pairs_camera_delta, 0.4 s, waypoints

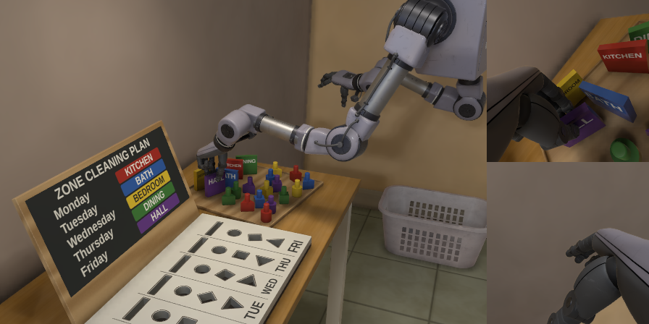R 343 -261 2038, -19 43 88, -69 -70 19, 96, tips 15 -12 123, 26 105 124, 5 106 125, -16 106 122, -40 102 103. L -87 45 1657, 0 92 38, 68 28 -68, 8, tips 15 -36 124, 21 -58 126, 5 -58 125, -11 -40 61, -27 -38 56. Base. Camera 745, 0 -92 -38

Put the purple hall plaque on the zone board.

R: position x=+0 y=+0 z=+0 | L: position x=-4 y=-37 z=-61 rotation rx=+0.0 ry=-2.0 rz=-0.7 grip=-8 thumb thumb_x=+2 thumb_y=-20 thumb_z=-8 index index_x=-1 index_y=+12 index_z=-4 middle middle_x=+0 middle_y=+8 middle_z=-3 ring ring_x=+0 ring_y=-1 ring_z=-3 little little_x=+0 little_y=-1 little_z=-2 | base forward=+0 left=+0 turn_left=+0.0
